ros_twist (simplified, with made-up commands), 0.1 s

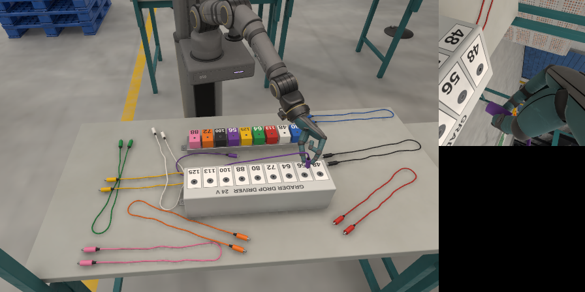R 765 136 161, 69 -41 -60, 51 86 0, 3, tips 17 28 104, 13 49 105, 6 38 53. Base. Camera 1208 -214 748, -68 16 -72, 24 97 -1

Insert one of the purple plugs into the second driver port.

twist: {linear: {x: 0.000, y: 0.000, z: 0.000}, angular: {x: 0.00, y: 0.00, z: 0.00}}
gripper: {position: 0.000}
thumb: {thumb_x: 0.000, thumb_y: 0.000, thumb_z: 0.000}
index: {index_x: 0.000, index_y: 0.000, index_z: 0.000}
middle: {middle_x: 0.000, middle_y: 0.000, middle_z: 0.000}
cmd_vel: {linear: {x: 0.000, y: 0.000}, angular: {z: 0.00}}
